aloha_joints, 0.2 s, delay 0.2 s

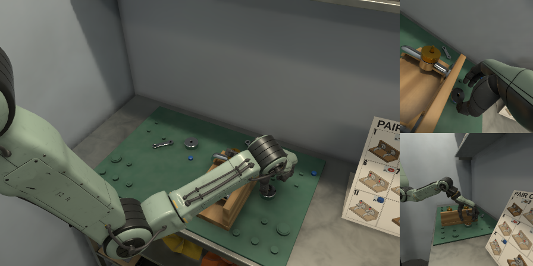R joints 26 13 94 19 -76 -31, 620 -174 70, 0 1 -100, 100 9 0, 56, tips 19 19 148, 30 94 150, 8 94 150, -13 48 79. Torso joints 755. Base. Camera 7 -443 841, 56 49 -66, 64 -77 -3
[0.456, 0.235, 1.641, 0.333, -1.323, -0.537, 0.48, 0.019, 0.019, 0.148, 0.030, 0.094, 0.150, 0.008, 0.094, 0.150, -0.013, 0.048, 0.079, 0.755, 0.000, 0.000, 0.000]

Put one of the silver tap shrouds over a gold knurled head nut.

[0.446, 0.214, 1.591, 0.330, -1.245, -0.557, 0.48, 0.019, 0.019, 0.148, 0.030, 0.094, 0.150, 0.008, 0.094, 0.150, -0.013, 0.048, 0.079, 0.755, 0.000, 0.000, 0.000]
